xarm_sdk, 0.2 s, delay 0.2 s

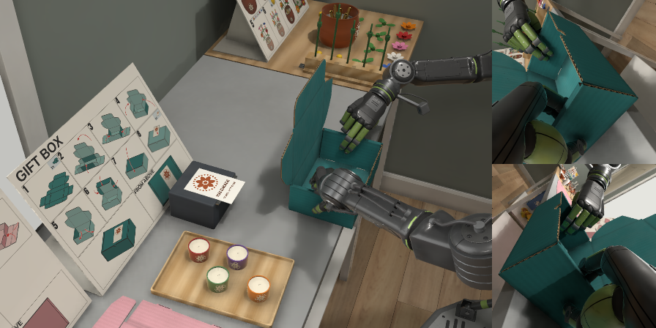R 556 -45 43, 41 35 -84, 2 92 40, 14, tips 13 36 122, 23 65 125, 7 65 126, -10 43 56, -22 42 51. L 561 179 35, 43 -7 -90, 4 100 -6, 4, tips 14 -36 123, 24 -55 124, 7 -55 123, -10 -43 56, -22 -41 51. Base. Camera 363 1099 948, 29 -70 -65, -92 -39 1
right.set_servo_cartesian([555.8, -45.2, 43.4, 154.7, 21.8, 168.7])
right.set_gripper_position(123)
right.move_thumb(13.4, 36.0, 121.8)
right.move_index(23.1, 64.8, 125.1)
right.move_middle(6.9, 65.1, 126.2)
right.move_ring(-9.9, 43.3, 56.3)
right.move_little(-22.3, 41.6, 51.0)
left.set_servo_cartesian([560.6, 179.2, 35.5, -176.3, 25.7, 179.1])
left.set_gripper_position(34)
left.move_thumb(14.4, -36.1, 123.1)
left.move_index(23.8, -54.8, 123.8)
left.move_middle(7.0, -55.1, 123.4)
left.move_ring(-10.0, -43.3, 55.7)
left.move_little(-22.5, -41.5, 51.0)
base.move(0.0, 0.0, 0.0)

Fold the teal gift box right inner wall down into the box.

right.set_servo_cartesian([556.0, -45.5, 43.2, 154.7, 21.8, 168.7])
right.set_gripper_position(0)
right.move_thumb(19.3, 54.6, 115.3)
right.move_index(22.0, 52.8, 120.9)
right.move_middle(5.2, 48.7, 118.2)
right.move_ring(-10.0, 43.4, 56.2)
right.move_little(-21.7, 41.9, 51.7)
left.set_servo_cartesian([559.5, 179.6, 32.2, -176.6, 25.4, 178.7])
left.set_gripper_position(0)
left.move_thumb(16.4, -59.1, 114.1)
left.move_index(21.1, -43.0, 118.7)
left.move_middle(5.2, -44.6, 118.0)
left.move_ring(-10.1, -43.2, 55.6)
left.move_little(-22.2, -41.5, 50.9)
base.move(0.1, 0.0, 0.0)
